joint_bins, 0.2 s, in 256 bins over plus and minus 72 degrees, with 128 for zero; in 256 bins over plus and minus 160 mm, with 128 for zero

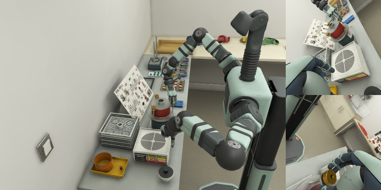R joints 131 38 13 104 8 -49 -131, 413 -234 212, 1 0 -100, -36 93 0, 35, tips 13 15 104, 20 63 105, 6 64 106, -9 34 55. L joints 132 72 56 132 48 -13 -85, 390 197 293, 0 0 -100, -49 87 0, 41, tips 13 -2 104, 12 -76 106, 5 -37 63, -8 -34 56. Torso joints 817. Base. Camera 303 1048 1118, 19 -81 -55, -98 -20 -5

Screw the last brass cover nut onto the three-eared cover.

124 107 122 118 123 109 100 111 128 128 128 128 128 128 128 128 128 128 128 128 128 128 128 128 128 128 128 130 128 128 128 128 128 128 128 128 128 128 128 128 128 128 128 128
